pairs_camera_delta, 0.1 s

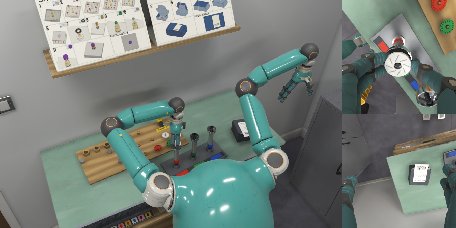R 576 -86 1541, 1 74 67, -96 18 -19, 126, tips 0 -75 146, 12 74 147, -12 74 147. L 26 137 1621, 1 75 66, 14 -66 74, 34, tips 0 25 145, 12 -25 146, -12 -26 147. Base. Camera 1376, -1 -74 -67

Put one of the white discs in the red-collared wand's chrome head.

L: position x=+0 y=+0 z=+0 grip=-2 index index_x=+0 index_y=+0 index_z=+0 | base forward=+0 left=+0 turn_left=+0.0
